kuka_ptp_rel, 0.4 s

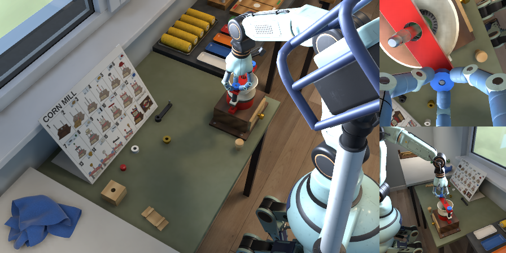R joints 22 1 112 4 56 -144, 357 -148 223, 1 -2 -100, -49 87 -2, 22, tips 0 -20 145, 16 9 144, -16 11 145. Torso joints 188. Base. Camera 20 762 1190, 31 -54 -78, -86 -50 0

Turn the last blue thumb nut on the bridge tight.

PTP_REL {A1 -0.14, A2 -0.08, A3 0.11, A4 -0.17, A5 -0.22, A6 41.34}
GRIP(7.3)
SET_thumb({thumb_x 0.0, thumb_y 2.8, thumb_z -2.9})
SET_index({index_x -3.5, index_y -1.3, index_z -3.5})
SET_middle({middle_x 2.4, middle_y -2.5, middle_z -3.6})
